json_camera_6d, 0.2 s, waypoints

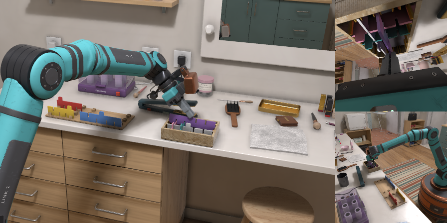R 83 8 1466, 61 78 14, 28 -38 88, 3. Camera 690, 3 -91 -41
{"arm": {"position": [0.083, 0.008, 1.466], "rotation": [-0.738, 0.500, 0.452, 0.281, -0.381, 0.881], "gripper": 0.003}}

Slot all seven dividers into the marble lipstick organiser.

{"arm": {"position": [0.082, 0.014, 1.468], "rotation": [-0.726, 0.512, 0.459, 0.281, -0.388, 0.878], "gripper": 0.000}}
